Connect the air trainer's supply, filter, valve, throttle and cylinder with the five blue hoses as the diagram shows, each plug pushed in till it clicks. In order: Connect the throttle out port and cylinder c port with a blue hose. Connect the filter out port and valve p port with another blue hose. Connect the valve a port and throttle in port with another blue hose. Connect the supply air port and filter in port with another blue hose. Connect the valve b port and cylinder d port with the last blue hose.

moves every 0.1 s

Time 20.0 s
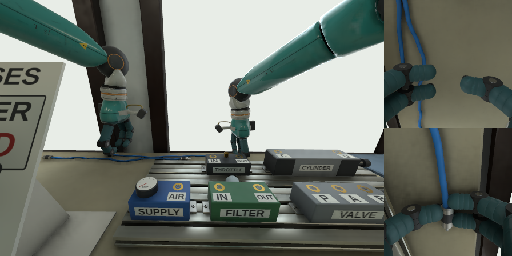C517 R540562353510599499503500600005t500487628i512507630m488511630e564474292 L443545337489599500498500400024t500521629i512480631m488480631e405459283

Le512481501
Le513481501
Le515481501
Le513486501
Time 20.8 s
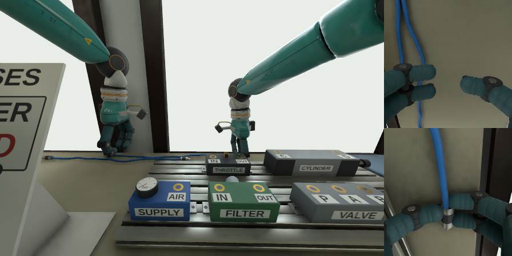C517 R540562353510599499504500600005t500487628i512507630m488511630e563474292 L443546337489599500498500400024t500521629i512480631m488480631e412449284

hold
hold
R501499500
R503492499 L500500503
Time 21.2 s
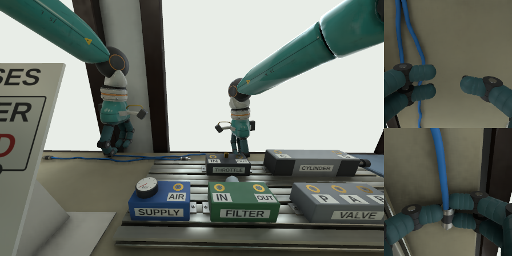C517 R540562353510599499503500600005t500487628i512507630m488511630e564474292 L443546337489599500498500400024t500521629i512480631m488480631e412449284

R507483499 L501500506
R513472498501500502500 L501500510
R517465495500499505500 L499500514
R521463495500499507500 L498500518
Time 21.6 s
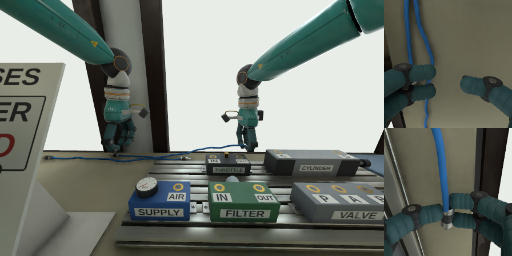C517 R545551352507600500503500600005t500487628i512508631m488511630e573465290 L443545341489599500498500400024t500521629i512480631m488480631e414451285

R522466495500499508500 L499501520
R520472497500499508500 L499501518
R517478498500499507500 L499500514
R511483499499499505500 L499500510
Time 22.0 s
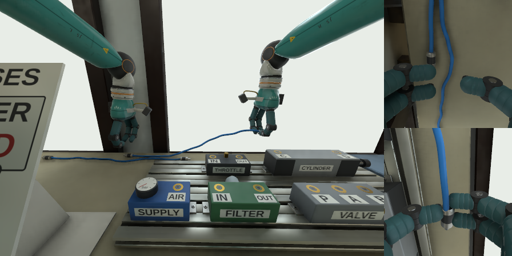C517 R553539351497600501502500600005t500487628i512508631m488511630e586457285 L443546348489599500498500400024t500521629i512480631m488480631e418456288

R508488500499500504500 L499500506
R504494501 L499500503
hold
hold
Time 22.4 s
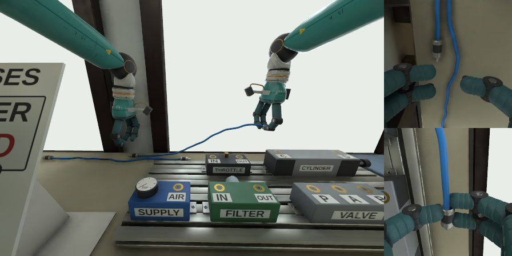C517 R556535351492600500501501600005t500487628i512508631m488511630e588457284 L442545350489599500498500400024t500521629i512480631m488480631e419457288

hold
hold
R496502500 L499507505
R492505500 L497514509500501499500
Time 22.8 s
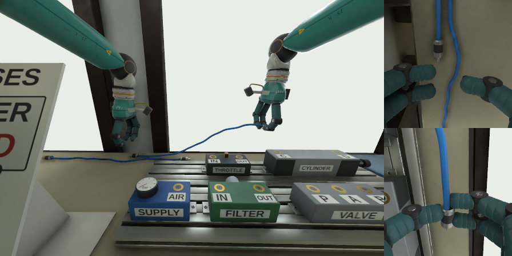C517 R555535351492600500501500600005t500487628i512508631m488511630e587457285 L442546351489599501498500400024t500521629i512480631m488480631e420458289

R491507500 L497518510
R491505500 L497515510500501500500
R494503500 L499509506
hold
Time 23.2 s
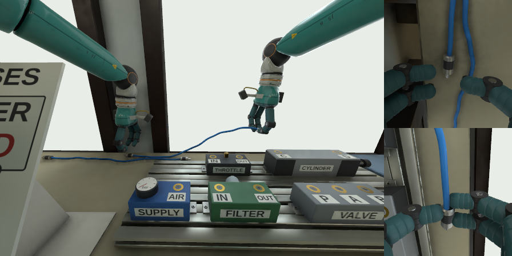C517 R551537351492600500501501600005t500487628i512508631m488511630e585458286 L441553355490599500496500400024t500521629i512480631m488480631e423465290

hold
hold
hold
L502510501499501500500
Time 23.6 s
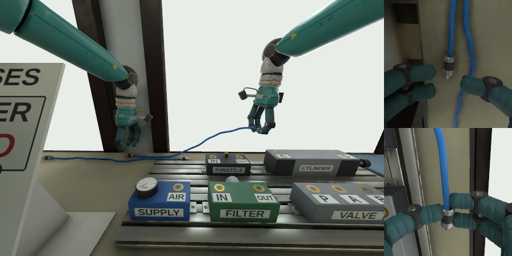C517 R551537351492600500501501600005t500487628i512508631m488511630e585458286 L441553355490599500496500400024t500521629i512480631m488480631e423465290

L504519501498503500500
L504523500
R500499500 L502519501499501500500
L501512500
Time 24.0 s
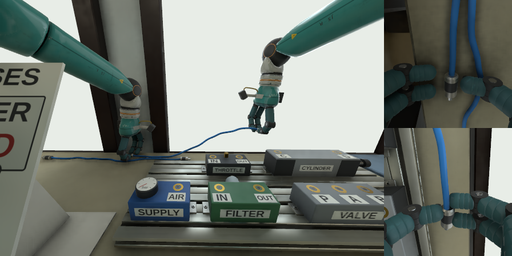C517 R551537351492600500501500600005t500487628i512508631m488511630e585458286 L443561356490599498494497400024t500521629i512481629m488480631e427473291

hold
hold
hold
Li500499502
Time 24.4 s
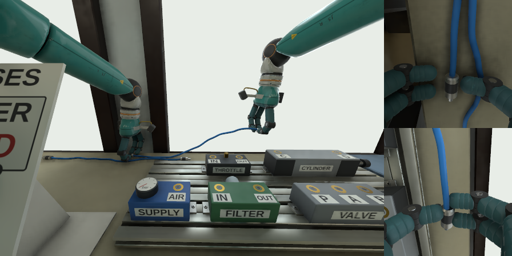C517 R551537351492600500501501600005t500487628i512508631m488511630e585458286 L443561356490599498494498400024t500521629i512481629m488480631e427474291

hold
Lt500500501i500498503
L501502499t500496501i500502502m500504500
Lt500495500i500503501m500505500
L501502499t500495500i500504501m500505500
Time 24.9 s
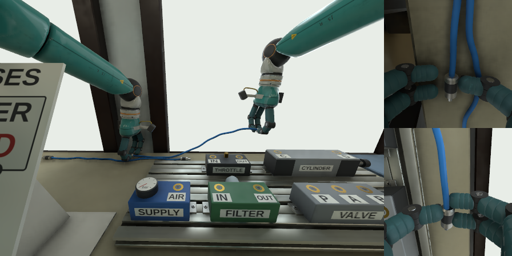C517 R551537351492600500501501600005t500487628i512508631m488511630e585458286 L443561356490599498494498400018t500518630i512483630m488483631e427474292

L500502499t500496500i500504501m500505500
L500501499t500496500i500504501m500505500
Li500504501m500505500
Lt500496500i500504501m500505500
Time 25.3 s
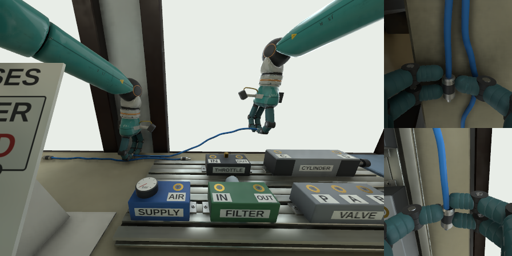C517 R551537351492600500501501600005t500487628i512508631m488511630e585458286 L443561356490599498493497400011t500516630i512487630m488488631e427473291

Lt500501500i500504501m500500499
Lt500501499i500505500m500499499
Li500505500
Li500505500
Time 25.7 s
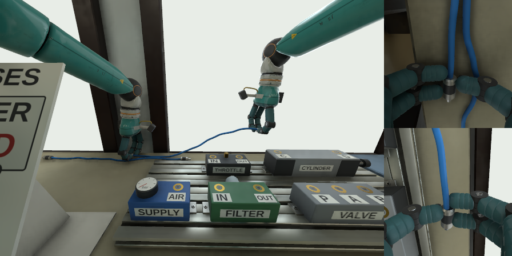C517 R551537351492600500501501600005t500487628i512508631m488511630e585458286 L443561356490599498493497400010t500517630i512491630m488488630e427473291

Lt500496498i500501499m500502499
Lt500491496i500504498m500506498
Lt500487493i500507495m500509496
Lm500509496
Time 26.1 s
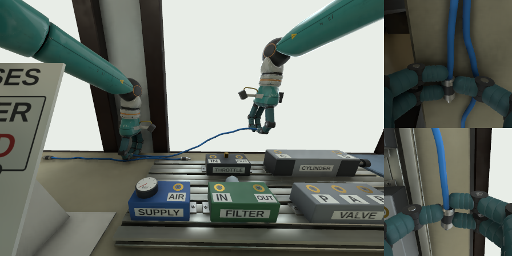C517 R551537351492600500501500600005t500487628i512508631m488511630e585458286 L443561356490599498493497400005t500513628i512492630m488489630e427473291

Lt500489495i500508496m500509496
Lt500493497i500506497m500506497
hold
Lt500492496i500507497m500508497
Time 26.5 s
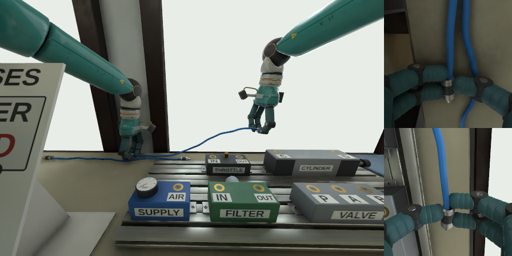C517 R551537351492600500501500600005t500487628i512508631m488511630e585458286 L443561355490599498493497400005t500512628i512492630m488489630e427473291

Lt500491495i500508496m500509496
Lt500490495
Lt500490494i500509495m500510495
hold
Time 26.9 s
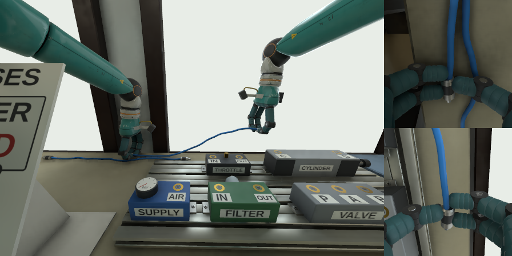C517 R551537351492600500501501600005t500487628i512508631m488511630e585458286 L443561355490599498493497400004t500512628i512493630m488489630e427473291

hold
hold
hold
hold
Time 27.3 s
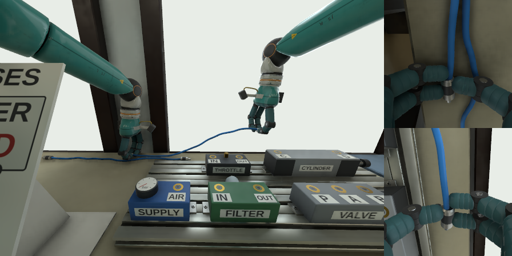C517 R551537351492600500501500600005t500487628i512508631m488511630e585458286 L443561355490599498493497400004t500512628i512493630m488489630e427473291

hold
hold
hold
hold
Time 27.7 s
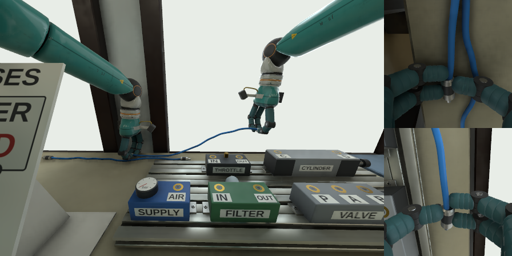C517 R551537351492600500501500600005t500487628i512508631m488511630e585458286 L443561355490599498493497400004t500512628i512493630m488489630e427473291

hold
hold
hold
hold
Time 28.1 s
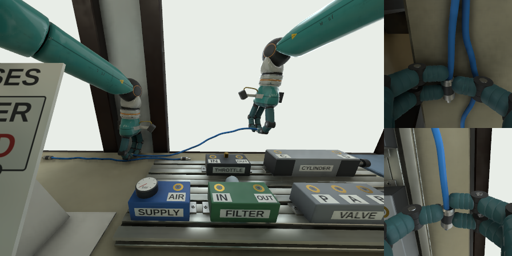C517 R551537351492600500501500600005t500487628i512508631m488511630e585458286 L443561355490599498493497400004t500512628i512493630m488489630e427473291

hold
hold
hold
hold
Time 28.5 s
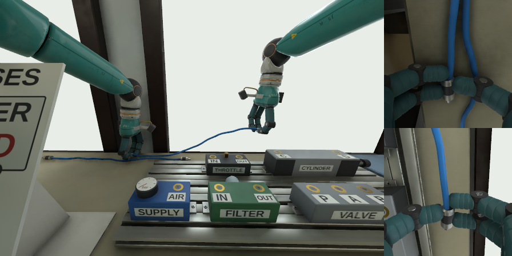C517 R551537351492600500501500600005t500487628i512508631m488511630e585458286 L443561355490599498493497400004t500512628i512493630m488489630e427473291

hold
R499493499501501501500 L501488498500499499500
R498487498 L503473496500497497500
R493483493500503503500e506486494 L506459493501495493500
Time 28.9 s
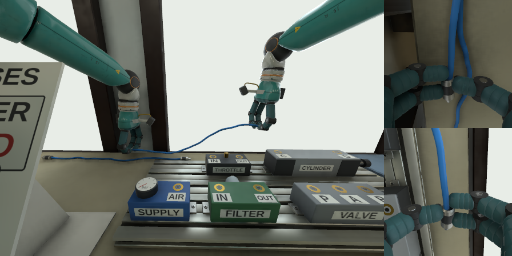C517 R551534351491600501502500600005t500487628i512508631m488511630e587456285 L443556355492600498495498400004t500512628i512493630m488489630e424468291

R489486488500506506500e510486493 L509456488500493488500
R486491485501508508500 L510459486500492485500
R483495482501509509500 L511464486500492484500
R481498479501510510500 L511470487500492484500
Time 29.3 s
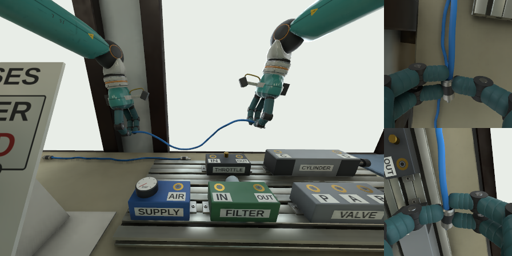C517 R545530344481598503514500599005t500487628i512507631m488511630e593451281 L448538349512599499506498400004t500512628i512493630m488489630e410456285

R481498478502512512500 L511472490501492485500
R482496477503513512500 L510474494501493488500
R484494477504513512500 L508476498501495491500e489490491
R486493476505512513500 L505477500501496492500e491490492
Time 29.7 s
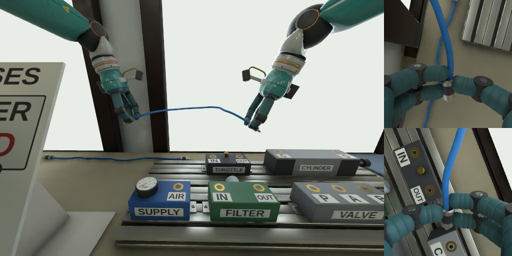C517 R536527333464592514535499594005t500487628i512508631m488511630e603447274 L453525346532595504517499401004t500512628i512493630m488489631e402451280

R486494475505511514500e521490479 L504479499502495493500
R487495476505509513500 L503482497502495493500
R489495479506506511500 L502483495502496492500
R492499485504504509500 L501490495501497492500
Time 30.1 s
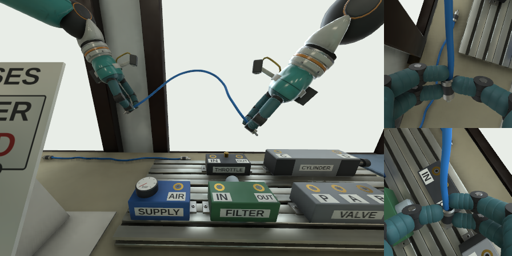C517 R531525324452584526546499589005t500487628i512507630m488511630e610443266 L455518345540591509523499403004t500512628i512493630m488489631e396448275

R495500492503502506500 L500495497501498493500
R498500497501501503500 L499498499501499496500
R499500499
hold
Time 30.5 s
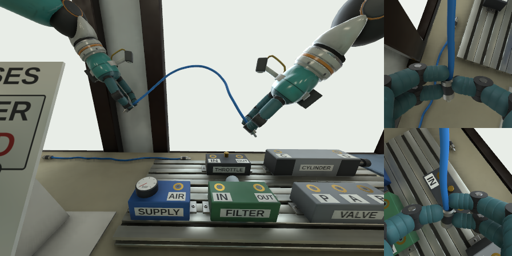C517 R529525322447580529548500588005t500487628i512507630m488511630e612443264 L455516344546588511525499403004t500512628i512493630m488489631e393448273

hold
hold
hold
hold
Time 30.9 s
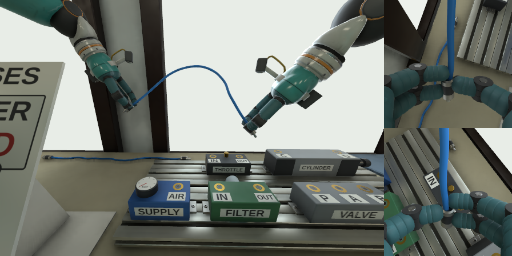C517 R529525322447580529548500588005t500487628i512507630m488510630e612443264 L455516344546588511525499403004t500512628i512493630m488489631e393448273

hold
B497497500
B494492500
B490487500
